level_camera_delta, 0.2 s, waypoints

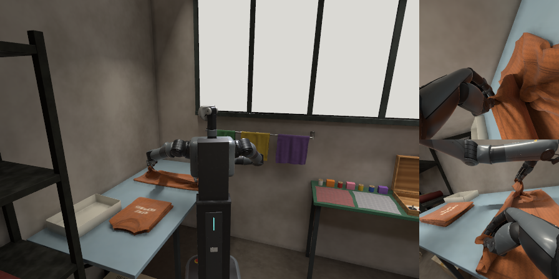R -95 806 1722, -25 64 -72, -96 -8 26, 2, tips 18 42 121, 25 59 124, 6 62 124, -13 57 121. L -523 752 1929, -21 77 -61, 95 1 -32, 0, tips 18 -42 122, 24 -58 124, 6 -59 124, -13 -53 121. Base. Camera 1680, 0 26 97, 100 1 0

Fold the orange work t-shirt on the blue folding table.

R504516510488501503498t501506498i500494498m500498499r500501500 L508536526490503502499t501491497i499508497m500502499r500499500
